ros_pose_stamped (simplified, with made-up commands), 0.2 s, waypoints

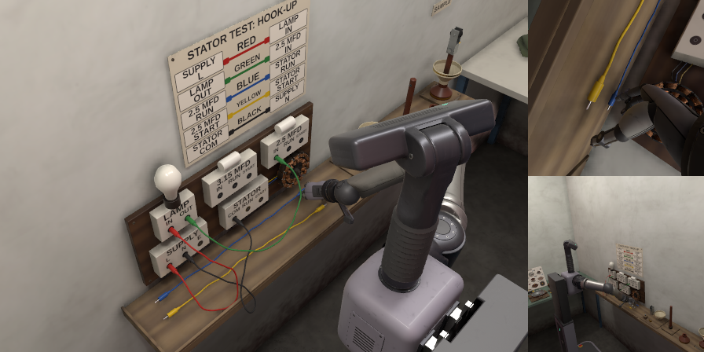R 527 -375 30, 42 -66 -62, 76 63 -16, 52, tips 13 -5 104, 13 83 106, 5 37 63, -8 34 56. Base. Camera -167 515 1181, 52 -50 -70, -70 -71 -1
pose: {position: {x: 0.5266, y: -0.3746, z: 0.0301}, orientation: {x: 0.352, y: 0.829, z: -0.248, w: 0.357}}
gripper: {position: 0.0517}
thumb: {thumb_x: 0.0128, thumb_y: -0.0047, thumb_z: 0.1044}
index: {index_x: 0.0133, index_y: 0.0826, index_z: 0.1055}
middle: {middle_x: 0.0048, middle_y: 0.0365, middle_z: 0.0626}
ring: {ring_x: -0.0080, ring_y: 0.0337, ring_z: 0.0557}
base: {forward: 0.0000, left: 0.0000, turn_left: 0.000}

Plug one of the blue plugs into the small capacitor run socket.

pose: {position: {x: 0.5457, y: -0.3772, z: 0.0206}, orientation: {x: 0.352, y: 0.829, z: -0.247, w: 0.357}}
thumb: {thumb_x: 0.0127, thumb_y: -0.0047, thumb_z: 0.1044}
index: {index_x: 0.0133, index_y: 0.0827, index_z: 0.1057}
middle: {middle_x: 0.0048, middle_y: 0.0365, middle_z: 0.0625}
ring: {ring_x: -0.0079, ring_y: 0.0338, ring_z: 0.0564}
